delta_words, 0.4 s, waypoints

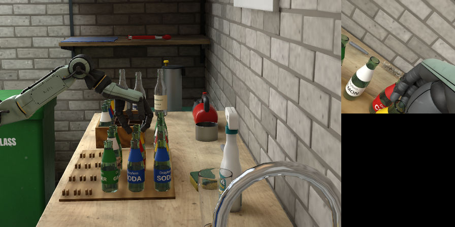R -116 413 1664, 19 98 0, 98 -19 0, 27, tips 19 32 148, 31 78 150, 8 78 150, -13 48 79. Base. Camera 1466, 0 22 98, 100 1 0

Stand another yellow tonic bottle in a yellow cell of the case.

R down 5 tipaway 0 close 12t500505500i500492500m500492500r500500500 B500500500
